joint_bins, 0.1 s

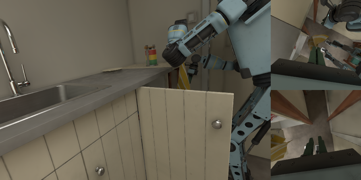R joints 16 2 -15 114 -1 -95 10, 395 -170 753, 26 3 -97, 9 -100 -1, 17. L joints 70 15 -54 120 61 -110 9, 378 10 986, 7 -26 -96, -96 -28 0, 3. Torso joints 469. Base. Camera 7 1023 1064, 62 -74 -26, -78 -61 -12

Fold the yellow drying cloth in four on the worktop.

128 128 128 129 128 127 128 39 140 131 123 127 141 132 122 13 127 128 128 128
